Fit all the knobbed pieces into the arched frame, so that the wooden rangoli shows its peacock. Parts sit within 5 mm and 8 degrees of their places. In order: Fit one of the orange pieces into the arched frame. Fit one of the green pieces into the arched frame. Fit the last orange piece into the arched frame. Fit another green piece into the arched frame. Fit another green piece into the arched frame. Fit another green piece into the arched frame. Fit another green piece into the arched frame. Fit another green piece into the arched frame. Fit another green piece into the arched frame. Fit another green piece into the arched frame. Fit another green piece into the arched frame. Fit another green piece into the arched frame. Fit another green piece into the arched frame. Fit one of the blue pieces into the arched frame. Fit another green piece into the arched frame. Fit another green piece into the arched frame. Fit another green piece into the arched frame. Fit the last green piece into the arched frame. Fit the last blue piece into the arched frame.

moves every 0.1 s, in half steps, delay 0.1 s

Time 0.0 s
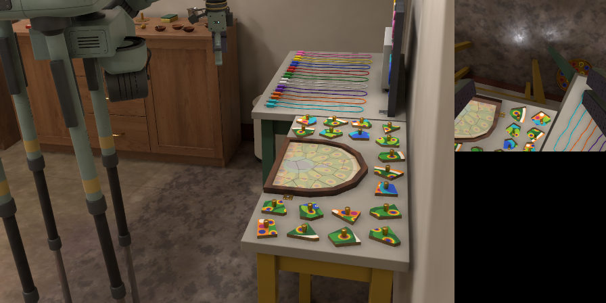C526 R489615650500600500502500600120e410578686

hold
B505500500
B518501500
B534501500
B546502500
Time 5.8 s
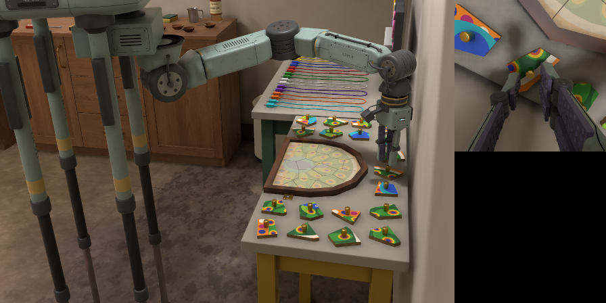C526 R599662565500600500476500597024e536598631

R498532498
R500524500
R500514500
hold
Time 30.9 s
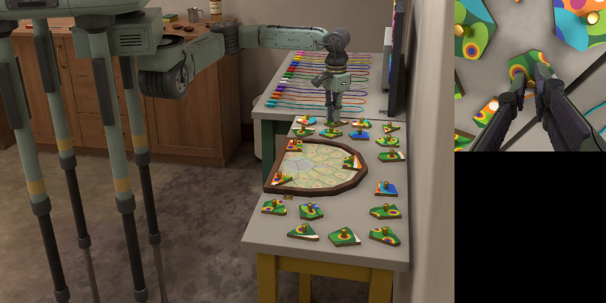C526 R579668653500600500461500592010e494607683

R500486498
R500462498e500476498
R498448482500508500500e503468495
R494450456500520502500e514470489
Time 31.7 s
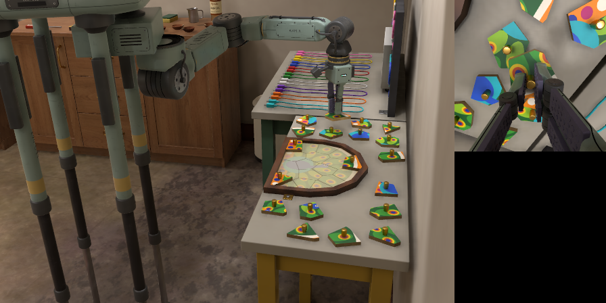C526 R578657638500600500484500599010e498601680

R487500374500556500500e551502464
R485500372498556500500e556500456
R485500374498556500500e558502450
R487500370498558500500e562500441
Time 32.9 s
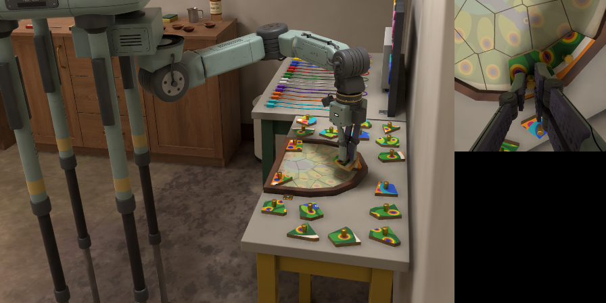C526 R570659565499600501583500556010e531603645

R500514498
hold
R500502502
hold
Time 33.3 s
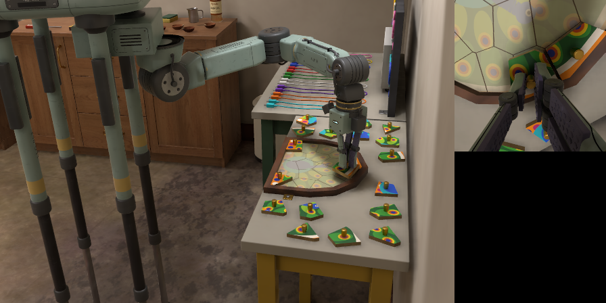C526 R570662563500600500584500554010e531605645

hold
hold
R500502502
R501506504
R501510504
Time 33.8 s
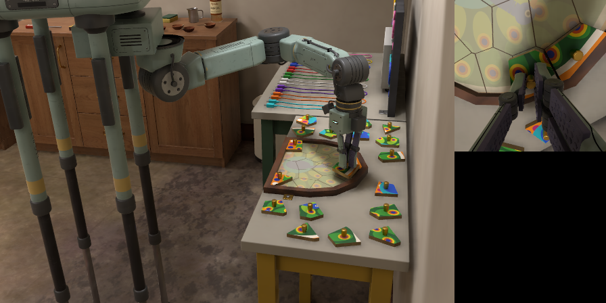C526 R570663564500600500584500554010e531605645

R500510502
R502510500
R502508500e500496500
R503508497
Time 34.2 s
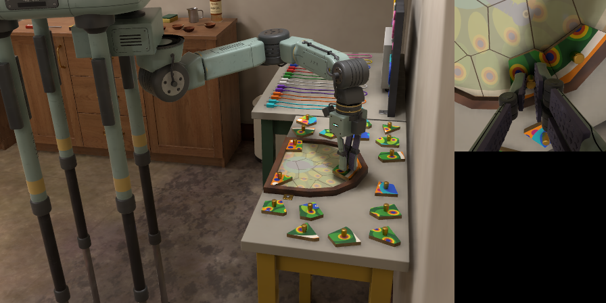C526 R570665564500600500584500554010e531606646

hold
hold
hold
R500500500500500500514
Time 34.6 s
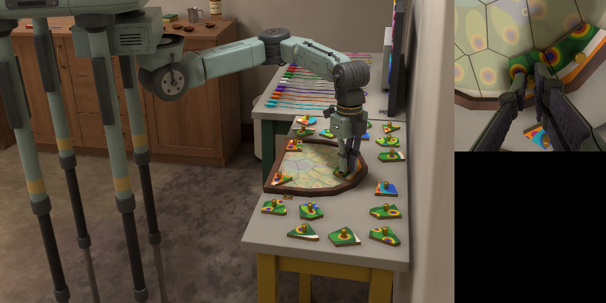C526 R571666564500600500584500554010e531606645

hold
hold
hold
R500496500
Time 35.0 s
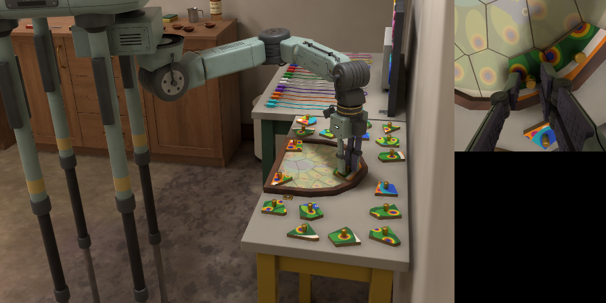C526 R571666564500600500584500554024e531606645

R500476500
R502458498
R506460482
R513476458500496500500
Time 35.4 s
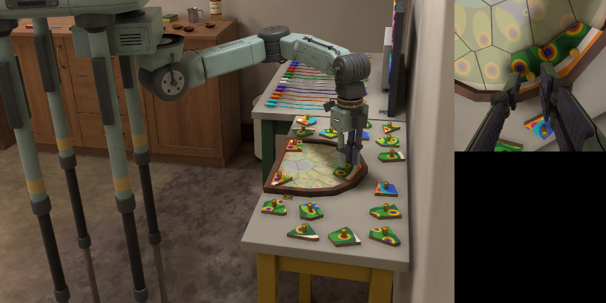C526 R571660563500600500584500554024e531604645

R523490421500492500500e530488425
R533496392500490500500e537488393
R537498375500490500500
R536502373500490500500
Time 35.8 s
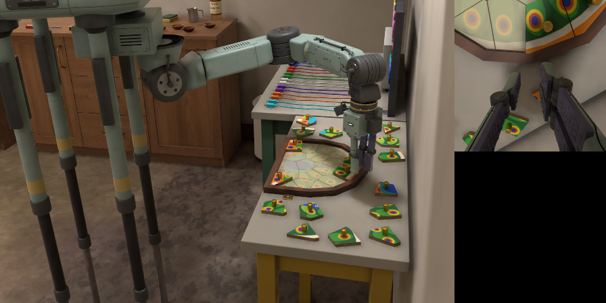C526 R576657545499600500581500559024e537601630

R534508379500490498500e518506373
R532514396500490498500e507504388
R524516425500492498500
R513520458
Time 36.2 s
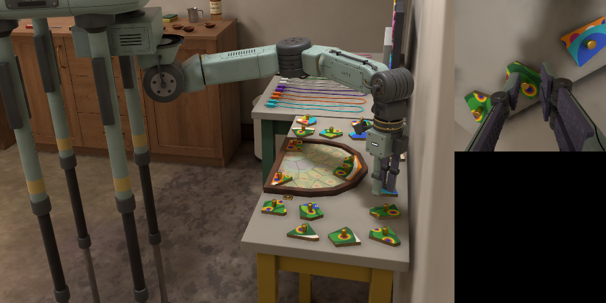C526 R583659521499600500577501564024e541603603

R506512482
R503504495
hold
hold
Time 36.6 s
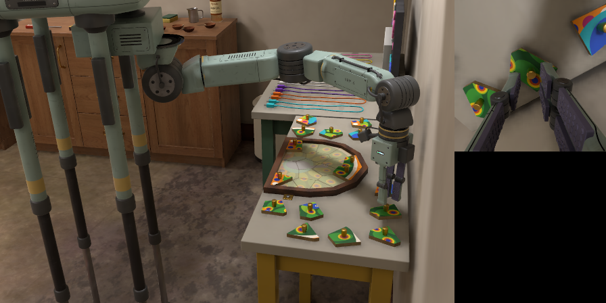C526 R584661518499600500576500565024e541604596

R500516502
R500530502
R500532500
R500524500
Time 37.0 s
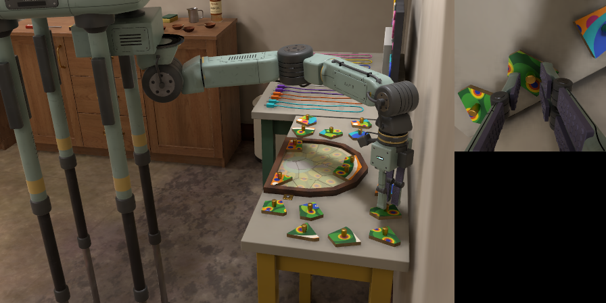C526 R584665518500600500576500565024e541606597

hold
R500504500
R500500500
hold
R500500500500498500476
hold
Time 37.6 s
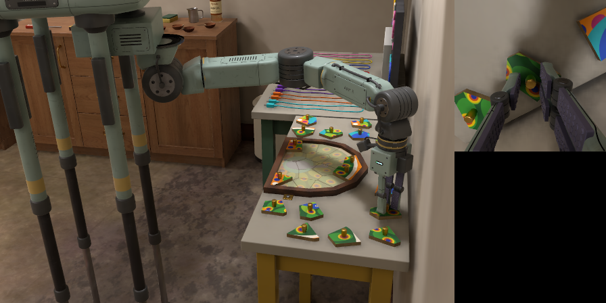C526 R584668518500600500576500565024e541608597

hold
hold
hold
hold
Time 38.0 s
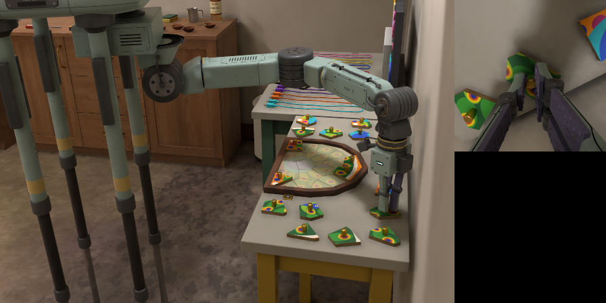C526 R584668518500600500575500566010e541608597

R500496500
R500476502
R497454507500498500500e496472511
R489448531500488500500e498468537
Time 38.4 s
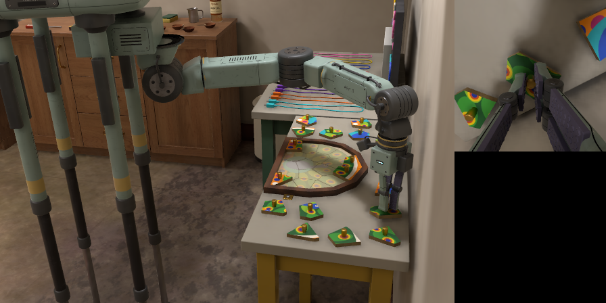C526 R584666518500600500575500566009e541607597

R479456558500478500500e499470566
R470474593500464500500
R460492614500456502500
R455500627500452502500e476494635
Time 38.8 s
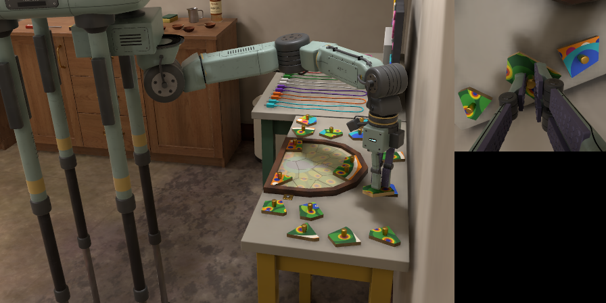C526 R580657529501600500564499576009e541601611

R453500628500450502500e464490631
R454500630500448502500e455488625
R456502629501448504500e446494621
R455502627501450504500e438496615
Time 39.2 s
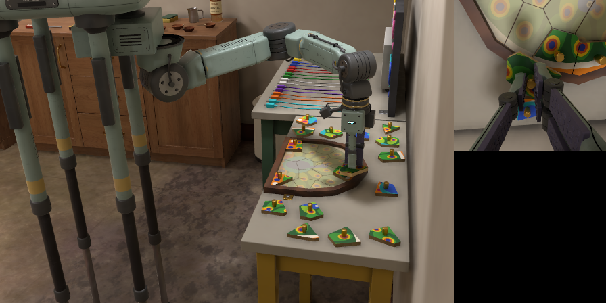C526 R571657556501600500533500594009e534599639

R454500630500450502500e427494611
R454500632500450502500e416496610
R455500625500450502500e413500596
R459502616500454502500e411496584
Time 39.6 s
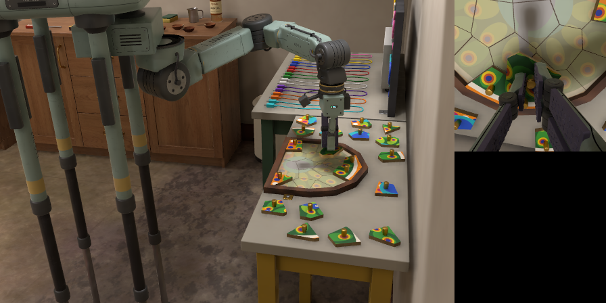C526 R561657583501600500497500600009e518598663

R463504605500458502500e414498571
R473514572500472502500e439504547
R485524542500482502500
R494526520
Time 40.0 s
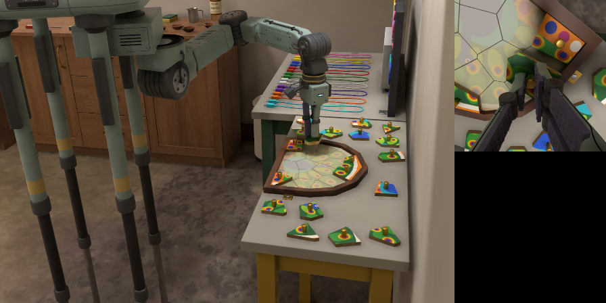C526 R554658604500600499469501595009e501598678

R499520506
R500510502
hold
hold
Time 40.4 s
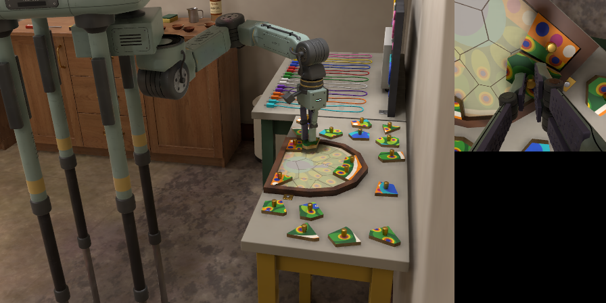C526 R553662607499600500466500594009e499600679

R500502500
R500504498
R500506498
R500508498
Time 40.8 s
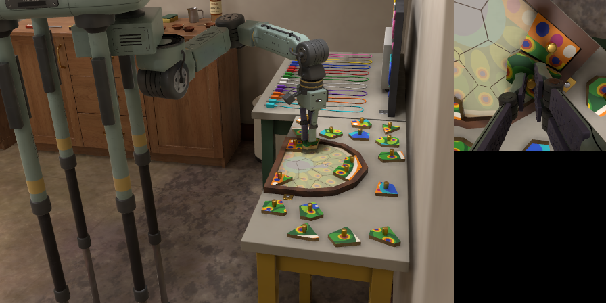C526 R553663607500600500466500594009e499601680

R500510500
R498510500
R497508503
R497506503
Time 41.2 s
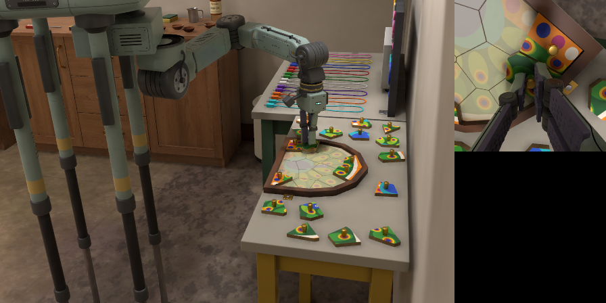C526 R553665607499600500466500594009e500602680

R498504502
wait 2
R500500500
hold
R500500500500498500514
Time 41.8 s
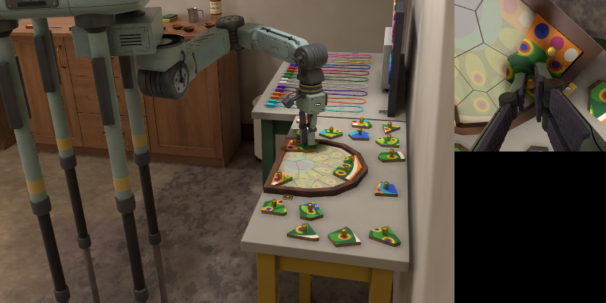C526 R552665607500600500466500594009e499602680

hold
hold
hold
hold
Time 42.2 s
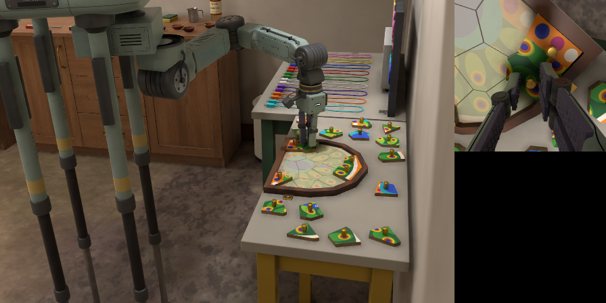C526 R552665607500600500465500594024e499602680

hold
R500488500
R500466500
R500458510
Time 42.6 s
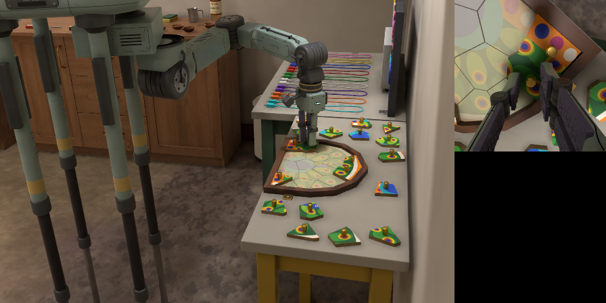C526 R552664607500600500465500594024e499602680

R502468526
R506484552e465490518
R510494580500502500500e451496526
R513498602e441506530
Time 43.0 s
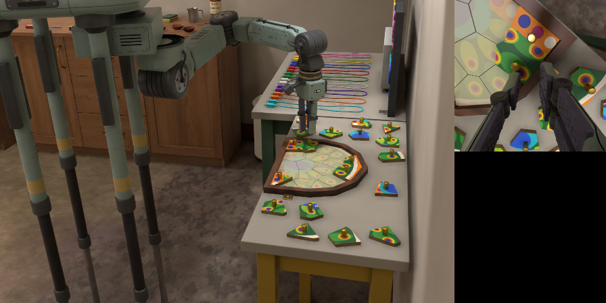C526 R553658615500600500465500594024e495599682

R513500612e441510528
R511500612e446508523
R511500612502500500500e449508520
R512504608e457510516
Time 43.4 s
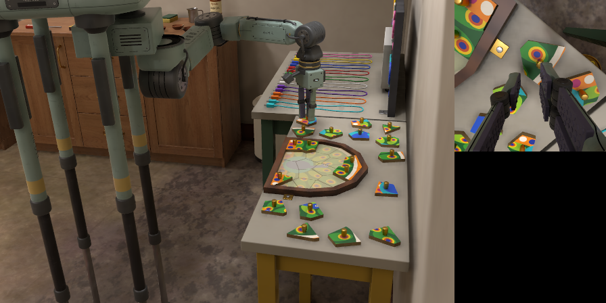C526 R556658638500600499466500594024e482601688

R512510598e466510512
R510516578e479508507
R506518552
R504514526
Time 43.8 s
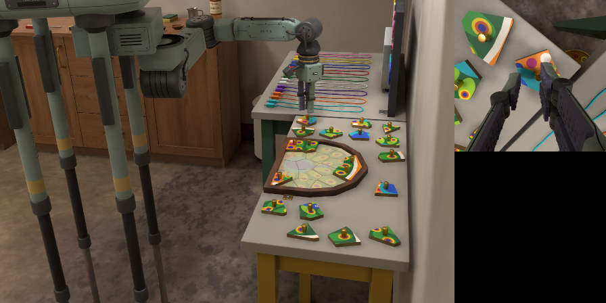C526 R558660657500600499466500594024e475603691

R502508510
hold
hold
hold
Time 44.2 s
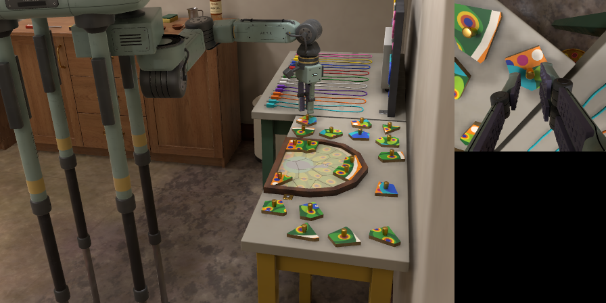C526 R558661659500600500466500594024e474604691

R500514498
R500528498
R500532498
R500524500
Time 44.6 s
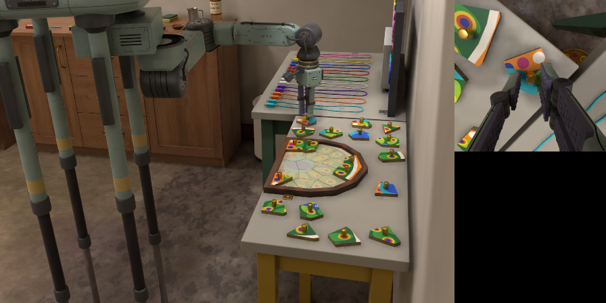C526 R558665659500600500466500594024e474606691

R500512500
hold
hold
R500500500500500500476
hold
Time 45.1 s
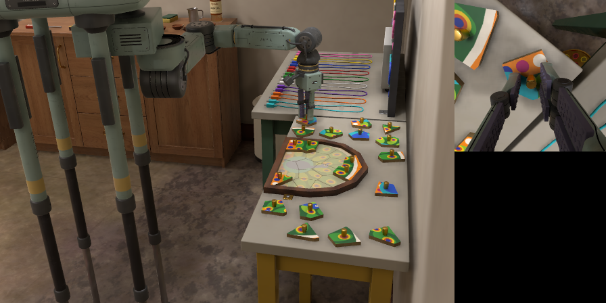C526 R558667659500600500466500594024e474608691

hold
hold
hold
hold
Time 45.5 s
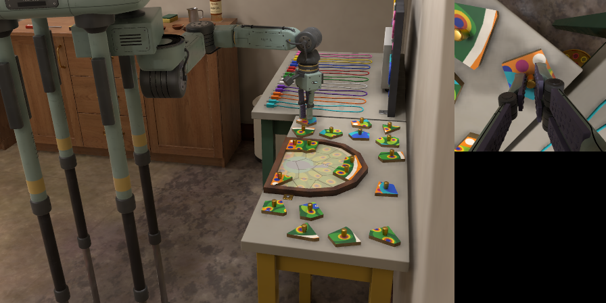C526 R558668659500600500466500594010e474608691

R500496500
R500476498
R498454492500504500500e500472498
R491448469500514500500
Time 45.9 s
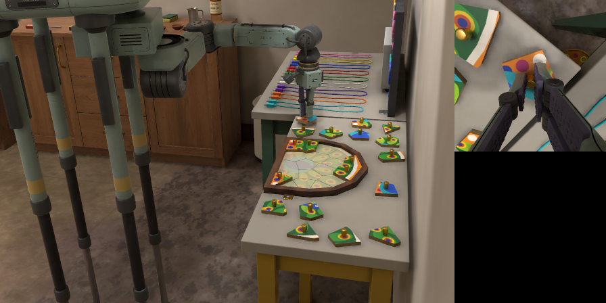C526 R558664659500600500466500594009e474607691

R484458438500528500500
R474476403500542500500e517488494
R466492379500552500500e532490488
R463498367500556502500e546496485
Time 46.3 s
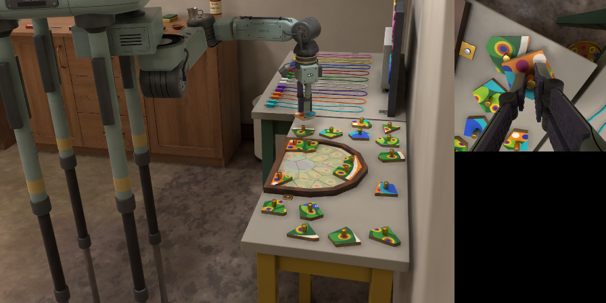C526 R554657643501600501489500599009e476602690

R463500367498558502500e557504481
R463502365498558500500e567502472
R463502365498558500500e574498466
R465500375498554500500e577496460
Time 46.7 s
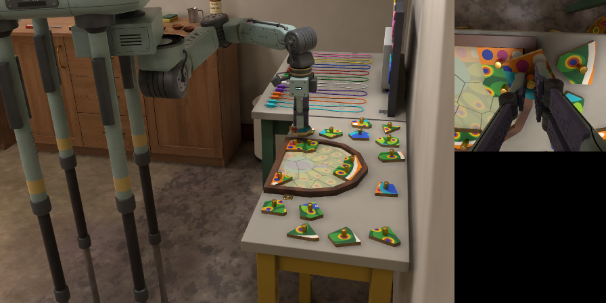C526 R546657615501600501531499595009e487601686

R469504392498548502500
R478514421498534500500
R487524452498520500500
R495524479498508500500
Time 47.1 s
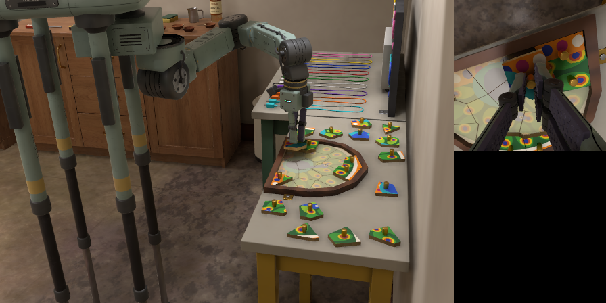C526 R540659595500600501558499582009e502601678

R501518496
R500510502
hold
R500500500
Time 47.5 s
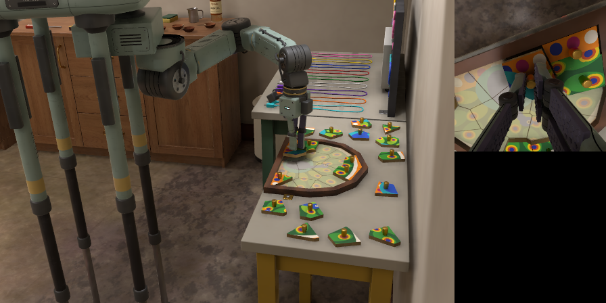C526 R540662594500600500560500580009e504604677

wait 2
R500502500
R500504500500498500500
R498508500
R498510502
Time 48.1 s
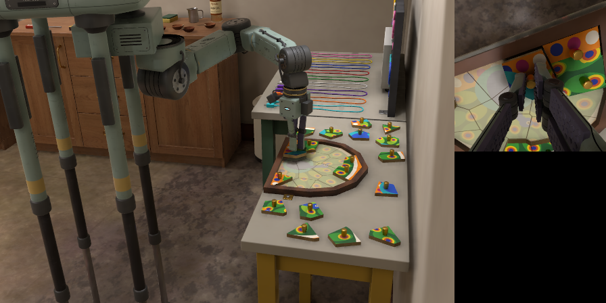C526 R540663594500600500559500581009e504604677

R500510502
R500508502
R498508502
R498506502
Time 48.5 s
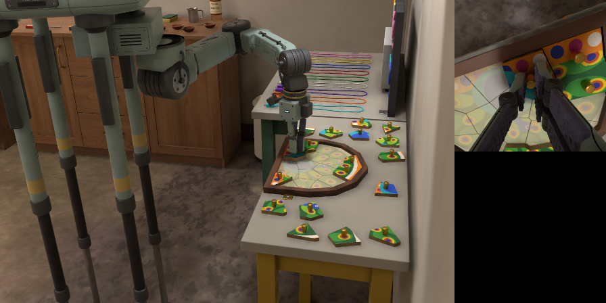C526 R540665594500600500559500581009e504605677

R498504502
hold
hold
hold
R500500500500500500514
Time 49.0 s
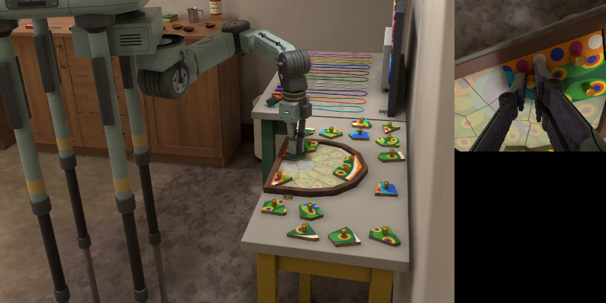C526 R540665594500600500559500581009e504606677

hold
hold
hold
hold
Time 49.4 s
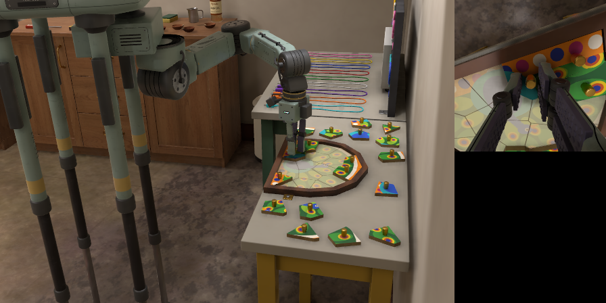C526 R540666594500600500559500581023e504606677

hold
R500488500
R500466500e499474496
R502458510500496500500e490470502
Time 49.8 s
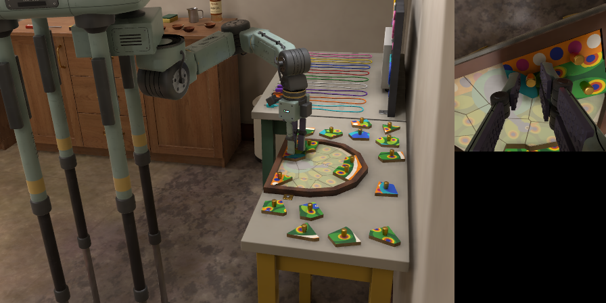C526 R540664594500600500559500581024e504605677

R508466527500488500500e478484513
R517482556500474500500e459494526
R526494588500458500500
R532498612500446500500
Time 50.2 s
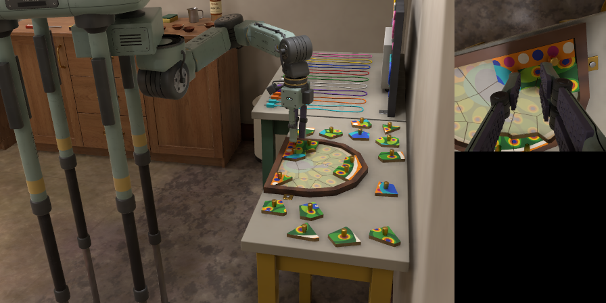C526 R542658602500600500548500588024e499601680

R534500621500442500500e425504538
R533504618500446500500e436500527
R531510608502450500500e449502520
R524516587502460500500e462508515
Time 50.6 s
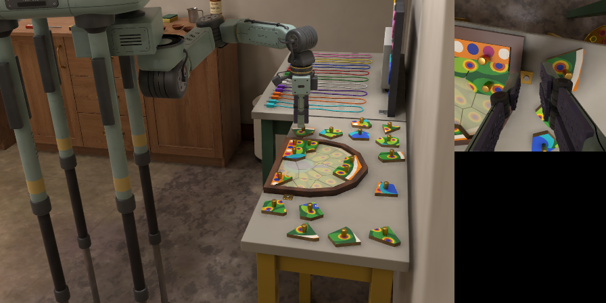C526 R550658630500600500504500600024e481602689

R514518554502474500500e481504506
R508514527500486500500
R504508509
hold
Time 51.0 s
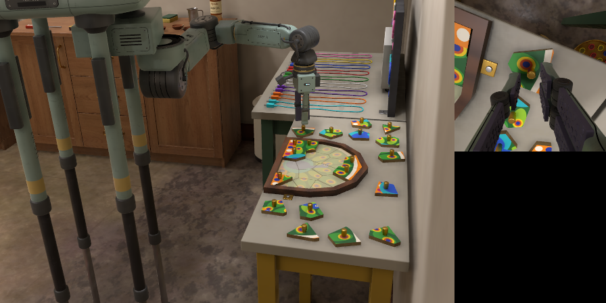C526 R552661638500600499491501600024e478603690

hold
hold
hold
R500514500
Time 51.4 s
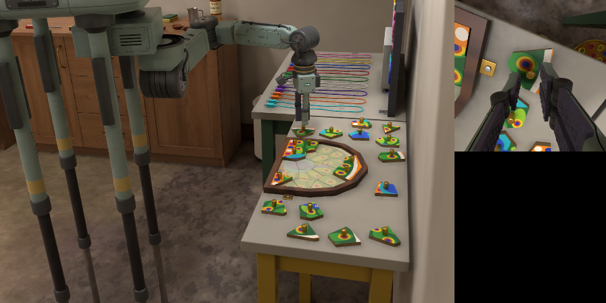C526 R552661638500600500492500600024e478604690

R498528498
R498532498
R500524500
R500514500
